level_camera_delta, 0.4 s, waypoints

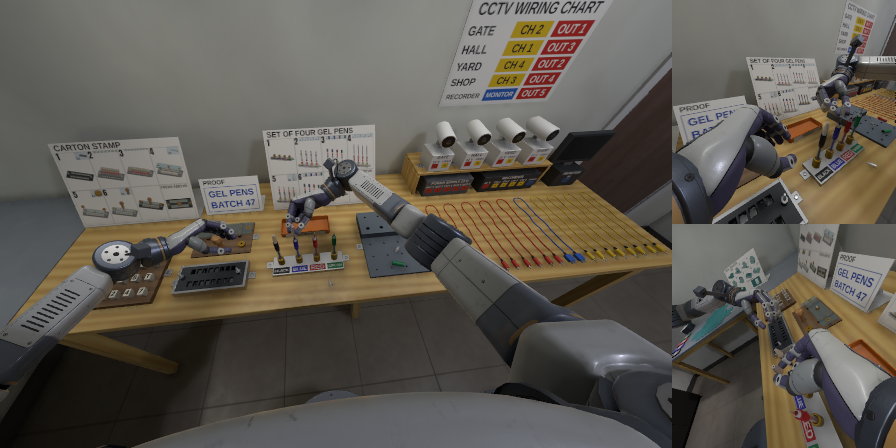R -118 488 410, -28 44 -85, -91 15 38, 1, tips 15 35 125, 16 59 126, 6 44 72, -10 40 64, -21 39 57. L -297 500 371, 72 68 12, -14 30 -94, 24, tips 15 -27 124, 21 -66 126, 4 -66 126, -12 -67 122, -27 -69 109. Base. Head -7 49. Camera 654, 0 75 66, 100 0 0

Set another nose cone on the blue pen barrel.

R500520500500500499499t500503499i501496500m500500500r500500500l501500501 L500499500499500501501t500500500i500500500m500500500r500500500l500500500 B500499500
